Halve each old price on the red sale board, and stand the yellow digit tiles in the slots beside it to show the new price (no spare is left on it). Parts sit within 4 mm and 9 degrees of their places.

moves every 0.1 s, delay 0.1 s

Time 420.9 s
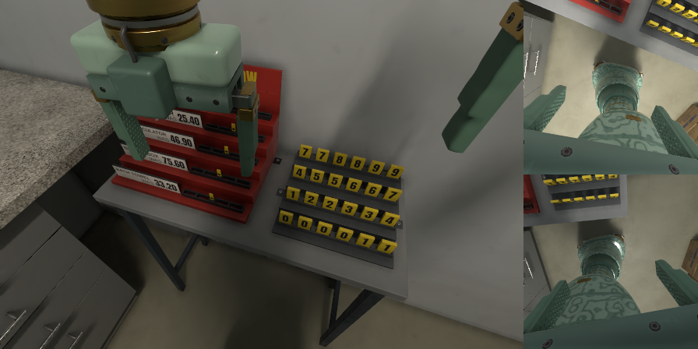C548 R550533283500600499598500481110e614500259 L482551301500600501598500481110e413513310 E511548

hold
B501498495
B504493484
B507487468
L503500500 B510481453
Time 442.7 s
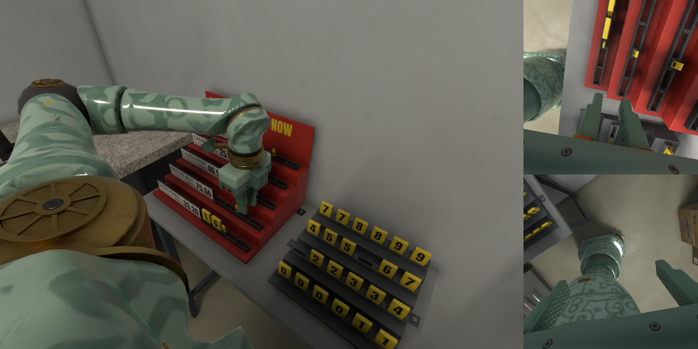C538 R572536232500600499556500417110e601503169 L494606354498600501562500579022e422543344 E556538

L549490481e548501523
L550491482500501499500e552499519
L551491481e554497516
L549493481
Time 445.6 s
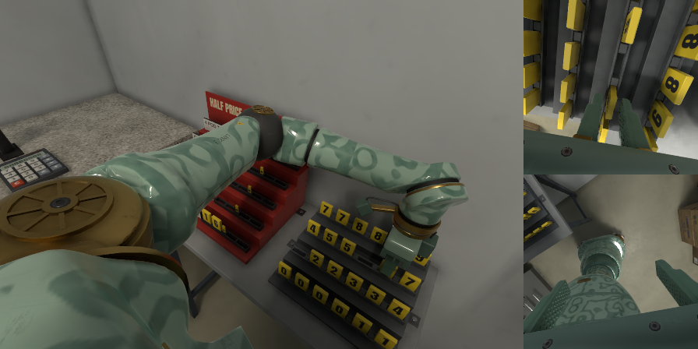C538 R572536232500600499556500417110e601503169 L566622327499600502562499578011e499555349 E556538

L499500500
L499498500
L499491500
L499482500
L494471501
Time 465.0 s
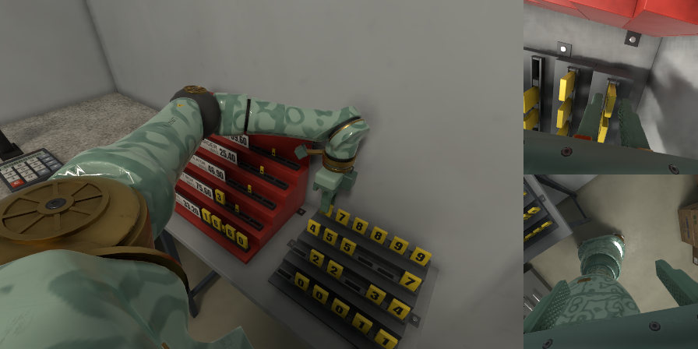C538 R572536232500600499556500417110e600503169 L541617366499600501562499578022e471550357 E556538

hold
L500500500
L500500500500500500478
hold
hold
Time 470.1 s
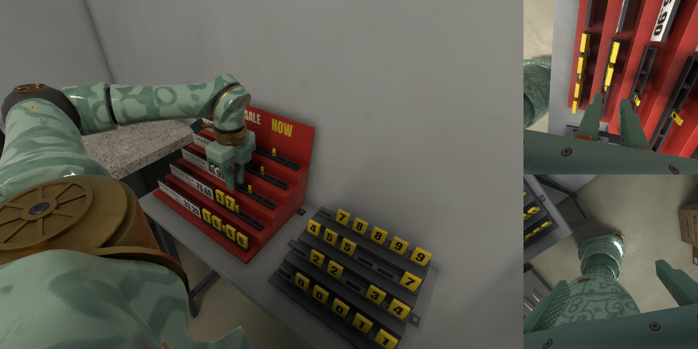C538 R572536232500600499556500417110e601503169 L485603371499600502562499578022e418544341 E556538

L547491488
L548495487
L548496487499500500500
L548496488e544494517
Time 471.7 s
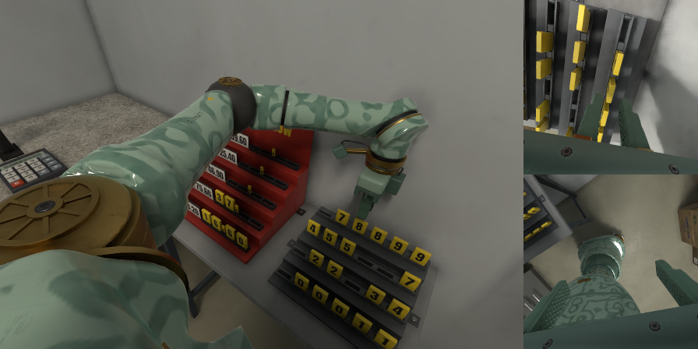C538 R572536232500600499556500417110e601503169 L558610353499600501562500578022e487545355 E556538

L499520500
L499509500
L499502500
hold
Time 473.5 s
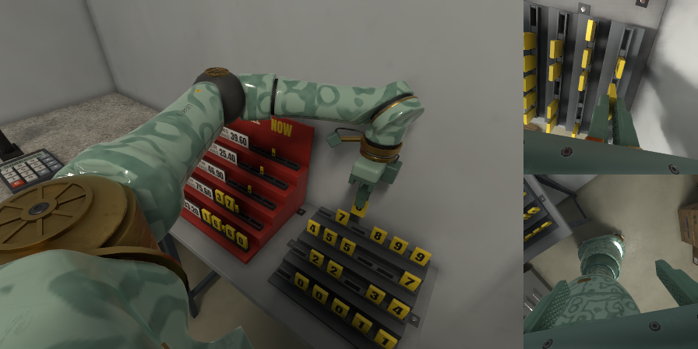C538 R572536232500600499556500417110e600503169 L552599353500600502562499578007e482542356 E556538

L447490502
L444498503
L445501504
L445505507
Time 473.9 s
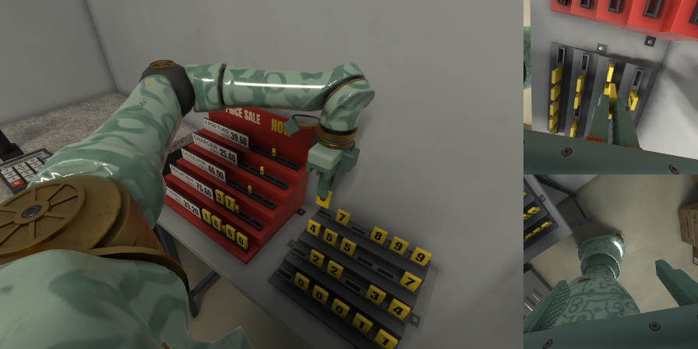C538 R572536232500600499556500417110e601503169 L530595354500600501562499578007e461540357 E556538

L446508509
L447511512
L448513515
L452517517
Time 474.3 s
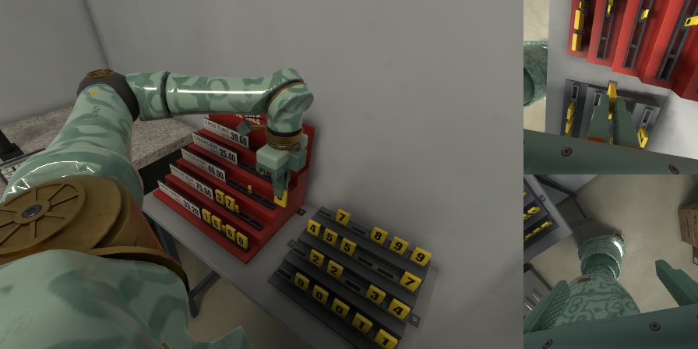C538 R572536232500600499556500417110e601503169 L507598358500600501562499578007e439542352 E556538

L456522517
L465527515
L475529510
L487524505
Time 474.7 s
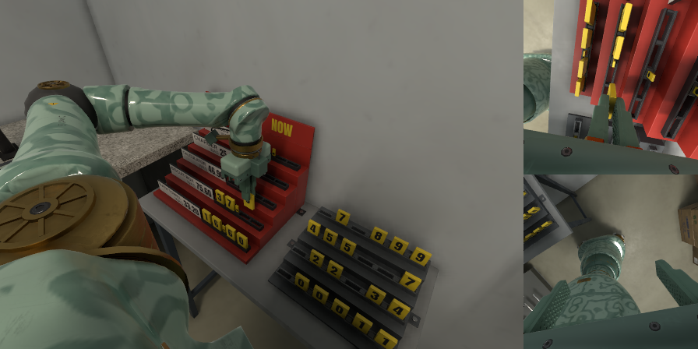C538 R572536232500600499556500417110e601503169 L490608364499600501562500578007e423544345 E556538

L496517502
L499509500
hold
L500500499
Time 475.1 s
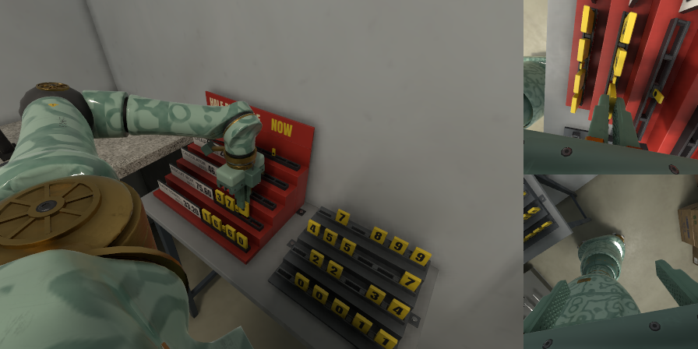C538 R572536232500600499556500417110e601503169 L488615365499600501562500578007e422544344 E556538

hold
L500500500
L500504500
L500508499501500500500
L500510499
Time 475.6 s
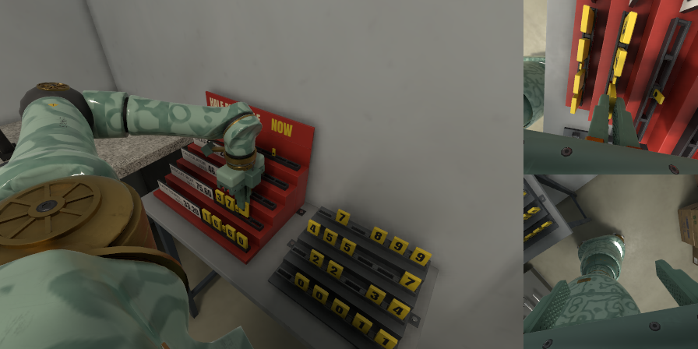C538 R572536232500600499556500417110e601503169 L488616365499600501562500578007e422544344 E556538

L500509500
L500505500
hold
L500500500
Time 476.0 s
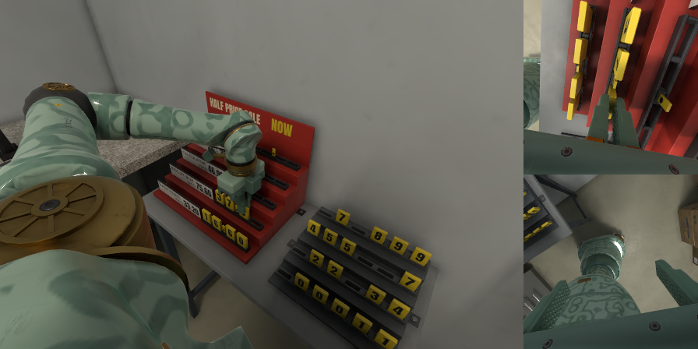C538 R572536232500600499556500417110e601503169 L488619365499600502562499578007e423544344 E556538

L500500500
L500500500500500500515
hold
hold
hold
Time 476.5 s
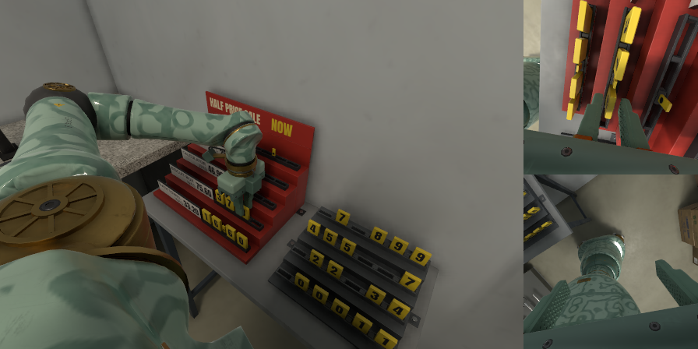C538 R572536232500600499556500417110e601503169 L488620365499600502562499578022e423544344 E556538

L500498499
L500491499
L500481499
L503471495
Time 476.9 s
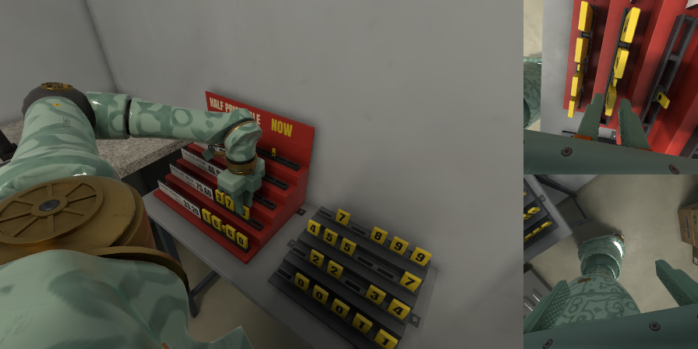C538 R572536232500600499556500417110e601503169 L488617365499600502562499578022e422544344 E556538

L508466489
L518474477
L526488466
L531497460
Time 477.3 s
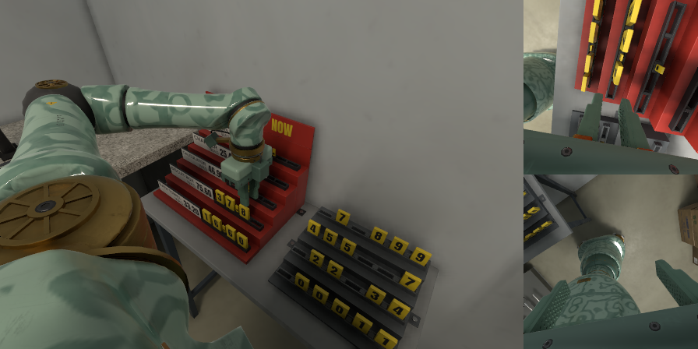C538 R572536232500600499556500417110e601503169 L494605358499600502562499578022e423543344 E556538

L532501460
L532502460e536499518
L531503460499500500500e541498516
L531505461e543498515
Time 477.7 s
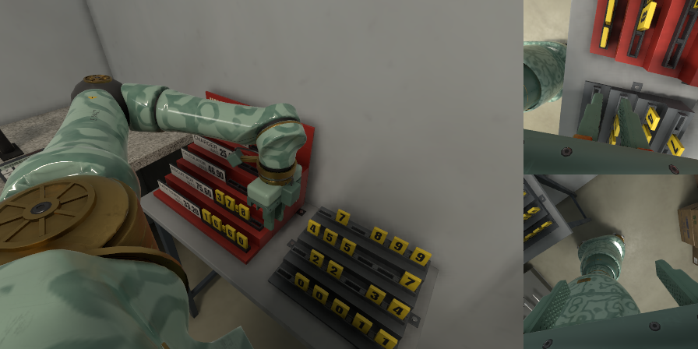C538 R572536232500600499556500417110e601503169 L508606341499600502562499578022e436544351 E556538

L529510461e546503512
L524522468
L518534477
L510540487
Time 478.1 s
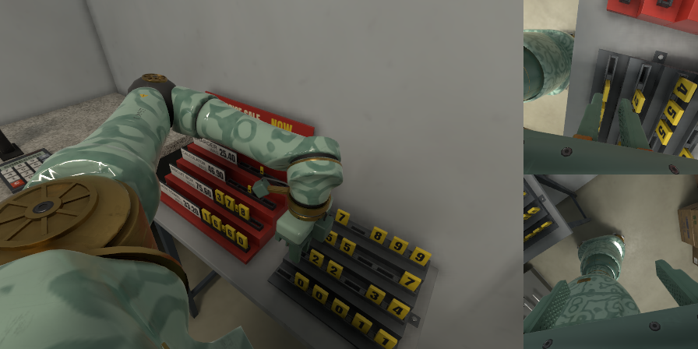C538 R572536232500600499556500417110e601503169 L520613326499600502562499578022e455545357 E556538

L504539495
L500531499
L500520500
L500510500
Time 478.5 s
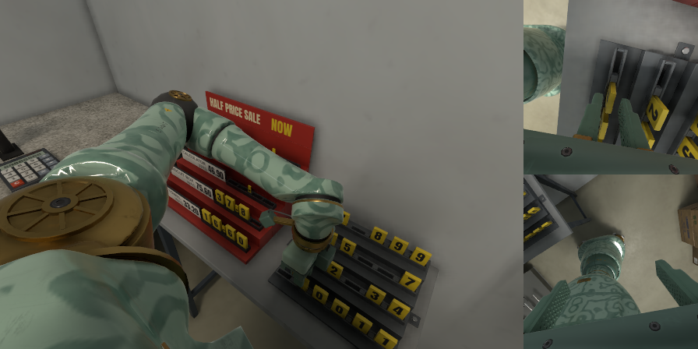C538 R572536232500600499556500417110e601503169 L521628324499600501562499578022e462552357 E556538

hold
hold
L499499500
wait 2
L500500500500500500478
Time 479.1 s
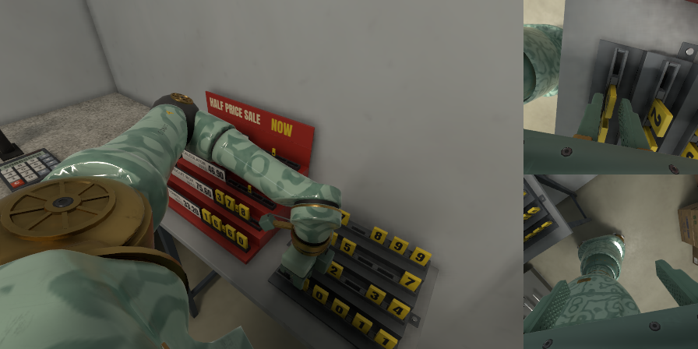C538 R572536232500600499556500417110e601503169 L521629324500600501563499578022e462553357 E556538

hold
hold
hold
L499495500
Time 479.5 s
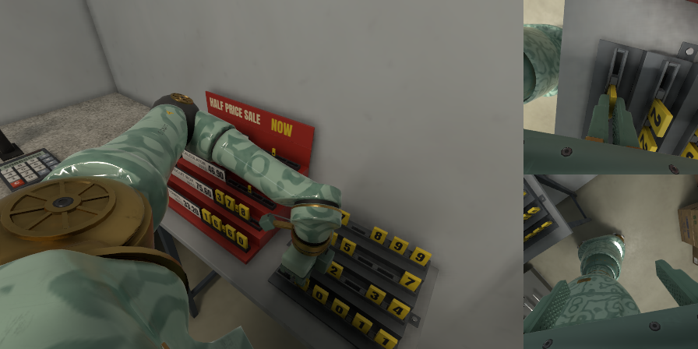C538 R572536232500600499556500417110e601503169 L522629324500600501563499578007e462553357 E556538

L499486500
L497477503
L493469509
L488469517
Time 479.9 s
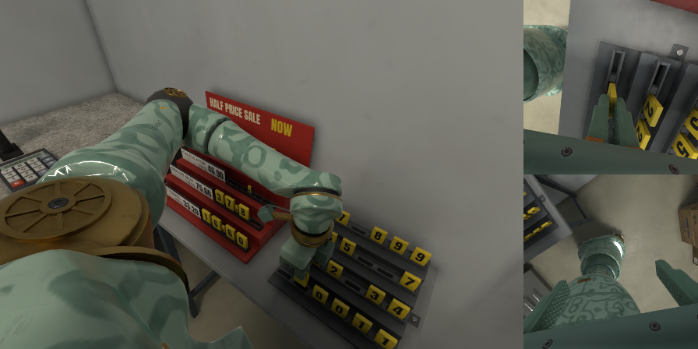C538 R572536232500600499556500417110e601503169 L521622325500600501563499578007e460551357 E556538

L482475525
L478481531
L476484533
L476485533
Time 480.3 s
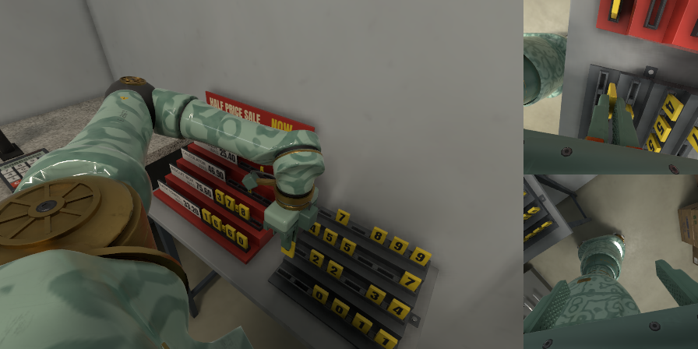C538 R572536232500600499556500417110e601503169 L513612336500600501562499578007e446545355 E556538

L476484533
L476485533
L475488534
L478500530
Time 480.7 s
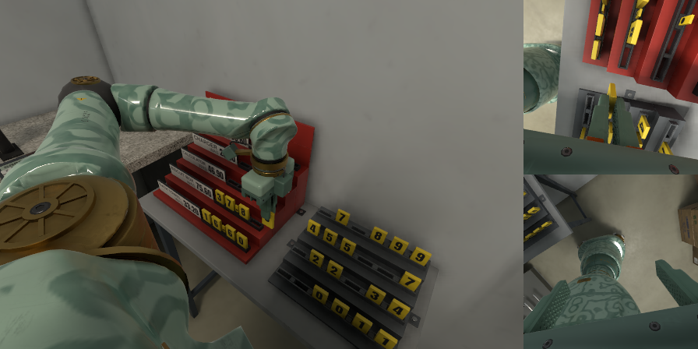C538 R572536232500600499556500417110e601503169 L502606351500600501562500578007e432544350 E556538

L484517523
L491525514
L496522506
L499513501
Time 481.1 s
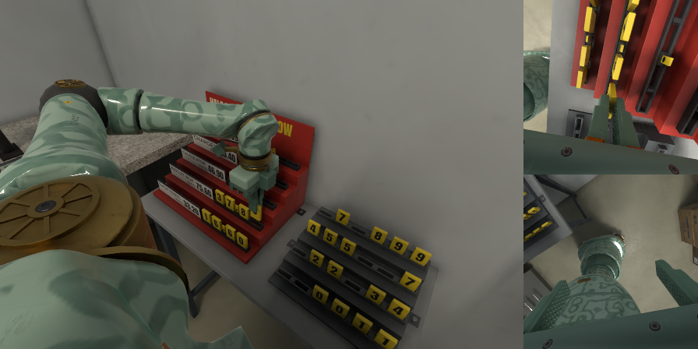C538 R572536232500600499556500417110e601503169 L496612359499600501562500578007e427544347 E556538

L500505499
hold
hold
hold
L500504500
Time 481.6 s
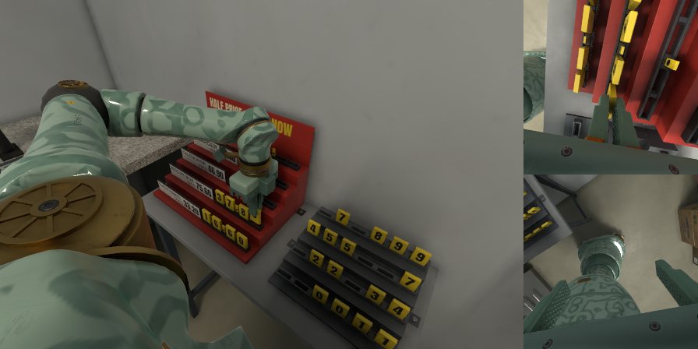C538 R572536232500600499556500417110e601503169 L496615359499600501562500578007e427544347 E556538

L500509500
L500511500501500500500
L500509500
L500505499
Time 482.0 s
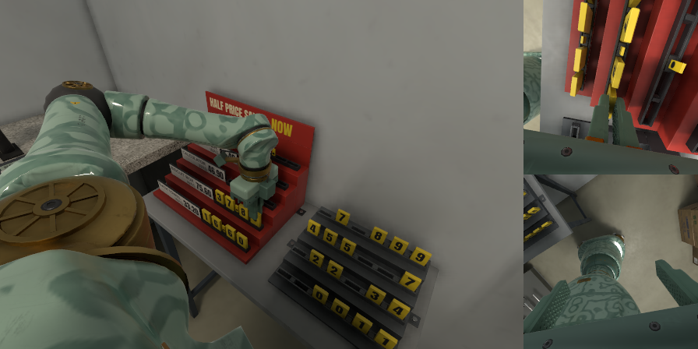C538 R572536232500600499556500417110e601503169 L496619359499600502562499578007e428545347 E556538

hold
hold
L499500500500500500515
hold
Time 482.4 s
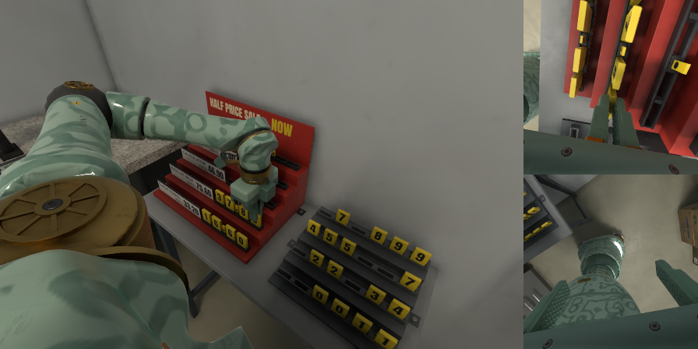C538 R572536232500600499556500417110e601503169 L496619359499600502562499578007e428545347 E556538

hold
hold
L500495499
L500486499
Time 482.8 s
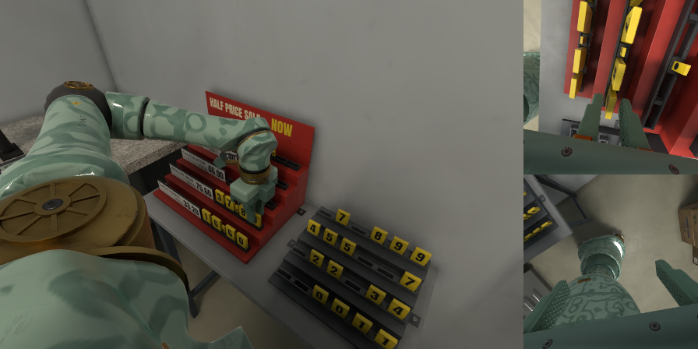C538 R572536232500600499556500417110e601503169 L495619359499600502562499578022e428545347 E556538

L502475498
L506466495
L516467489
L530478479
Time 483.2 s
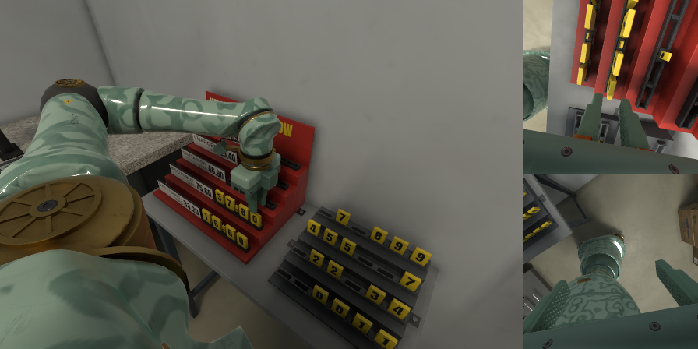C538 R572536232500600499556500417110e601503169 L498608358499600502562499578022e427544347 E556538

L539490473e538495519
L543495471499500500500e545496517
L542497471e546496515
L541502470e548499512
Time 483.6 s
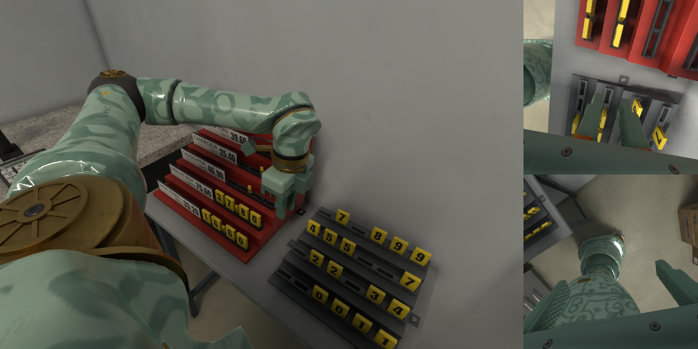C538 R572536232500600499556500417110e601503169 L515604347499600502562499578022e441543353 E556538

L538511474
L530527479
L519538486
L508541494
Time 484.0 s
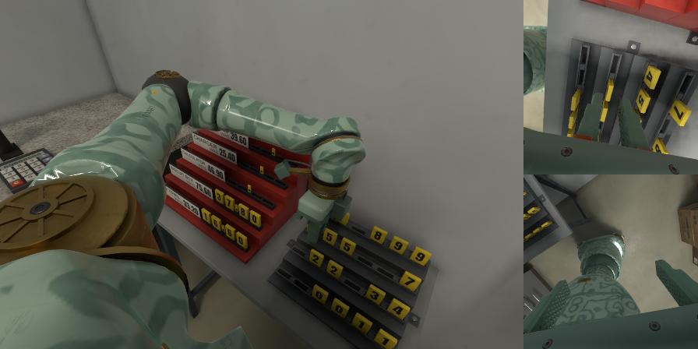C538 R572536232500600499556500417110e600503169 L529611337499600502562499578022e461544357 E556538

L502536499
L500526500
L500514500
L499506500
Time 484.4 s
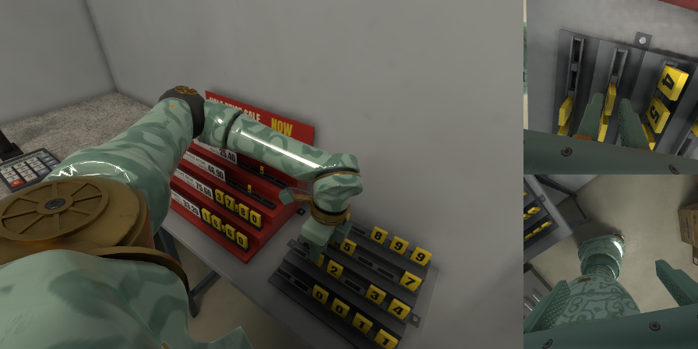C538 R572536232500600499556500417110e601503169 L531624336499600502562499578022e465550357 E556538

hold
hold
hold
L500499500500500500478
hold
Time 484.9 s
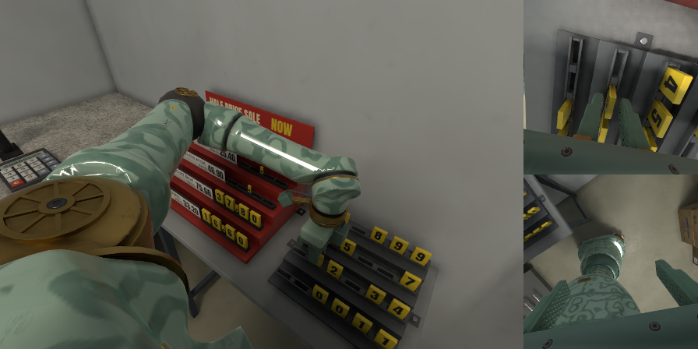C538 R572536232500600499556500417110e601503169 L531625336499600502562499578022e465551357 E556538

hold
hold
L500495499
L500487499
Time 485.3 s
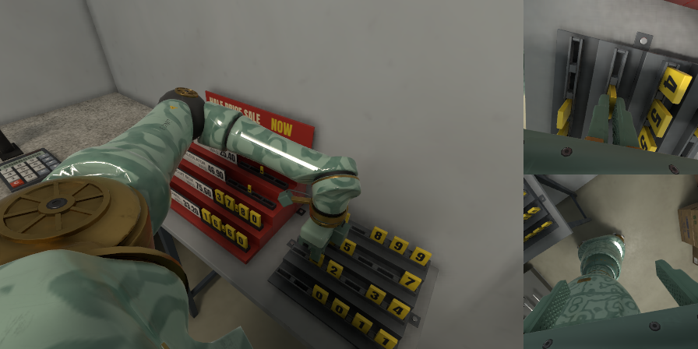C538 R572536232500600499556500417110e601503169 L531625336499600502562499578007e465551357 E556538

L496477503
L491468509
L483466518
L474471527
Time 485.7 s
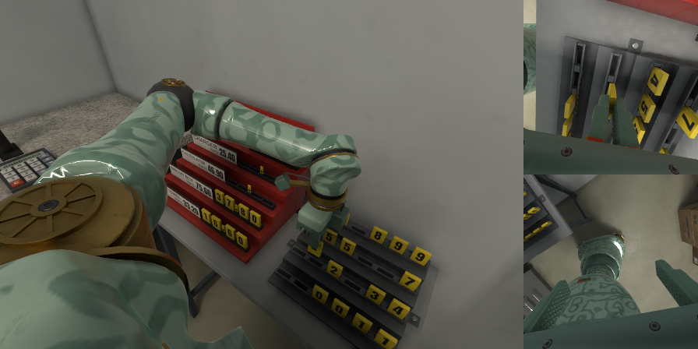C538 R572536232500600499556500417110e600503169 L528614339500600502562499578007e462547357 E556538

L468476533
L466478535
L465480535
L465482535
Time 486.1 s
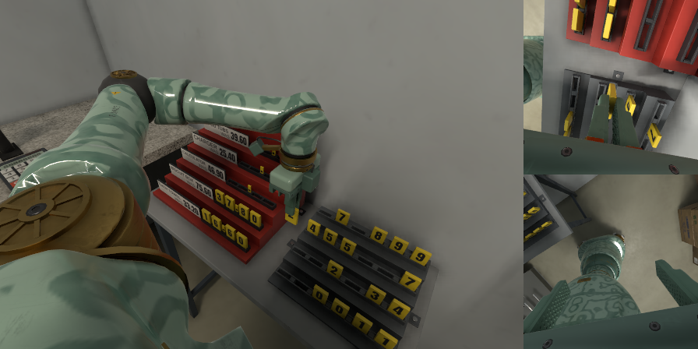C538 R572536232500600499556500417110e601503169 L515604352500600501562499578007e445543355 E556538

L464484537
L464486538
L464488537
L464490537
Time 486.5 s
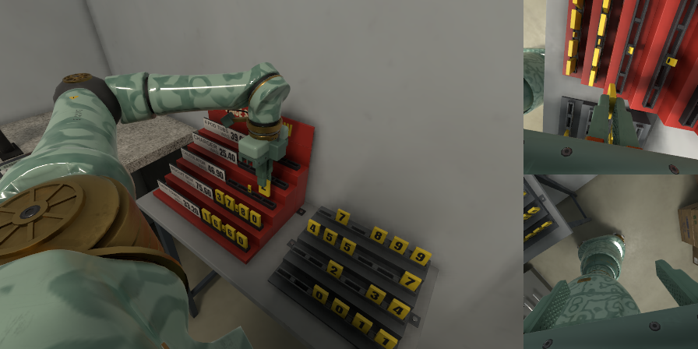C538 R572536232500600499556500417110e601503169 L499597368500600501562500578007e431542349 E556538

L464494538
L464500539
L468511534
L478523524501500500500
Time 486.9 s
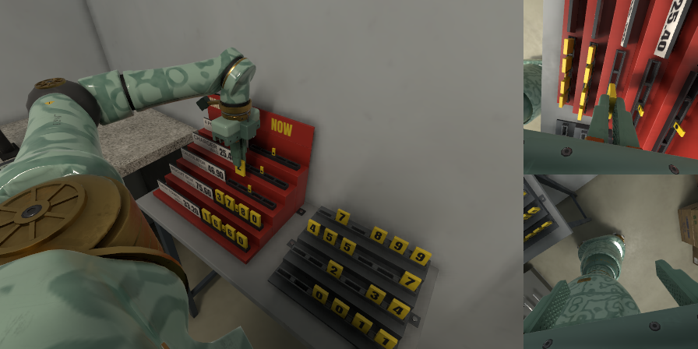C538 R572536232500600499556500417110e601503169 L483596384499600500562500578007e424543345 E556538

L488527514
L495523505
L499514501
hold
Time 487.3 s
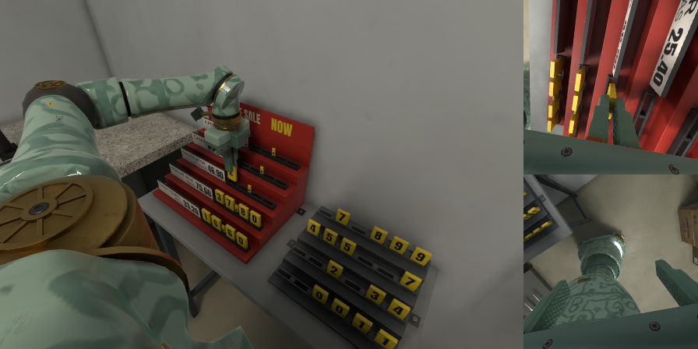C538 R572536232500600499556500417110e601503169 L478606389499600501562500578007e423543344 E556538

hold
L500500499
hold
L500502499
L500506500
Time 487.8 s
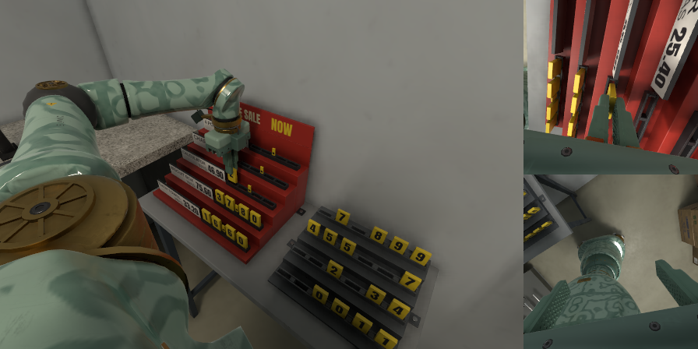C538 R572536232500600499556500417110e601503169 L479607389499600501562500578007e423544344 E556538

L500510500
L500510500501500500500
L500507500
hold
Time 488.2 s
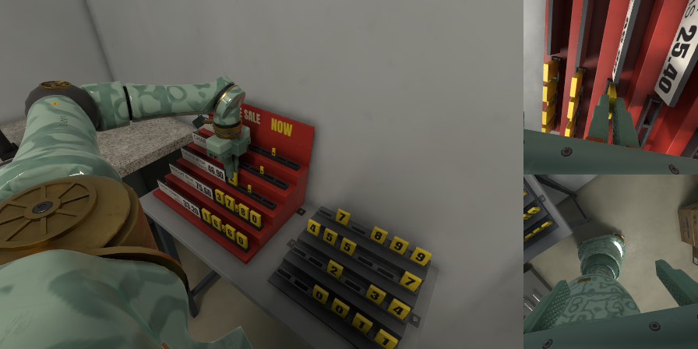C538 R572536232500600499556500417110e601503169 L479611389499600502562499578007e423544344 E556538

hold
hold
L499500500500500500515
hold
hold
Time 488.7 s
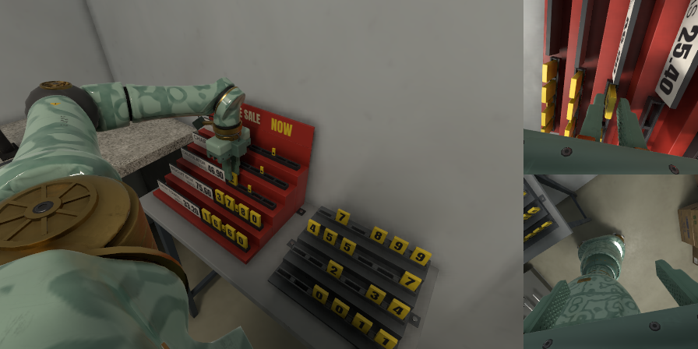C538 R572536232500600499556500417110e601503169 L478611389499600502562499578022e423544345 E556538

hold
L500495499
L500486499
L502476497
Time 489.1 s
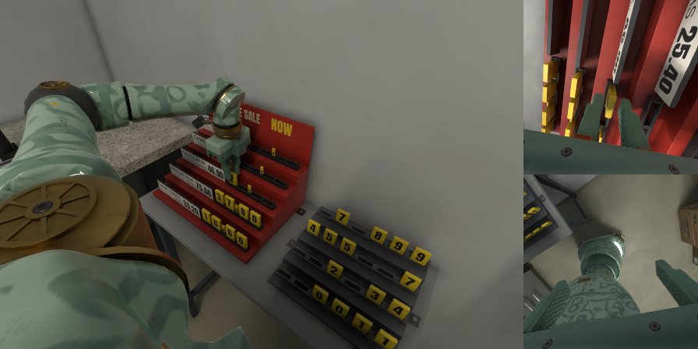C538 R572536232500600499556500417110e601503169 L479610389499600502562499578022e423544344 E556538

L507467493
L517470483
L529482471
L537494463
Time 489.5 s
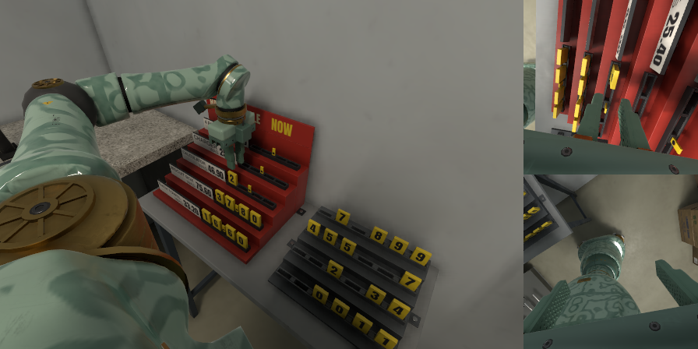C538 R572536232500600499556500417110e601503169 L484598384499600502562499578022e423543344 E556538

L540500461499500501500
L540503461
L540504461e526496514
L540503461e530495514
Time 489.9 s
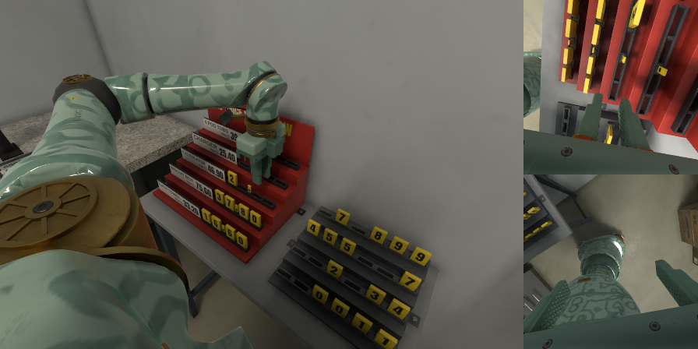C538 R572536232500600499556500417110e601503169 L501598367498600502562500578022e431543349 E556538

L540502461e533496513
L540504461e538498512
L541503461e542497511
L540503461e546498509
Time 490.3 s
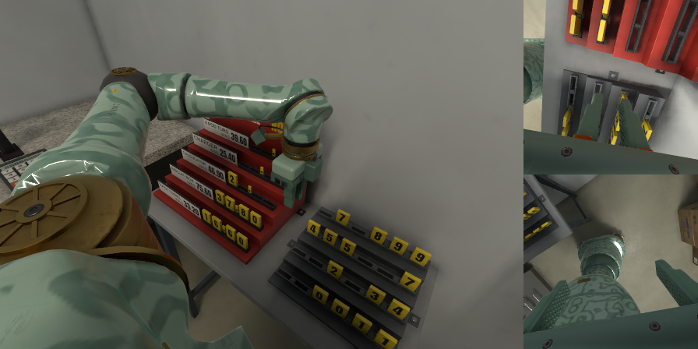C538 R572536232500600499556500417110e601504169 L519600351499600502562499578022e446542355 E556538

L540503461
L540503460
L539503461
L539504461499501499500
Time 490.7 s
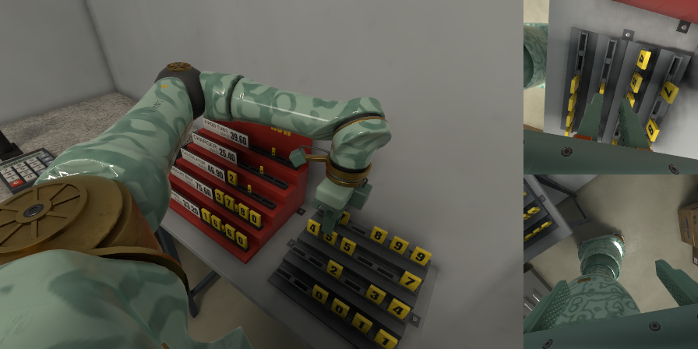C538 R572535232500600499556500417110e600503169 L536601334499600502562499578022e467541357 E556538

L540507461
L536517465
L529530472
L519539481
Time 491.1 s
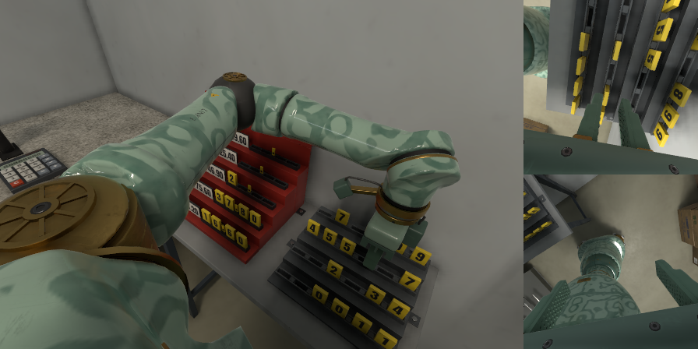C538 R572535232500600499556500417110e600503169 L553607319499600502563499578022e489543354 E556538

L509541491
L503536498
L501526501500499499500
L500515500
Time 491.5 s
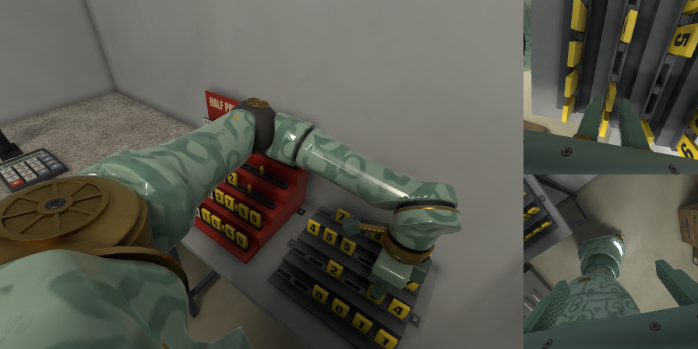C538 R572535232500600499556500417110e600503169 L557623315499600502563499578022e497553351 E556538

hold
hold
hold
hold
L500500500500500500478
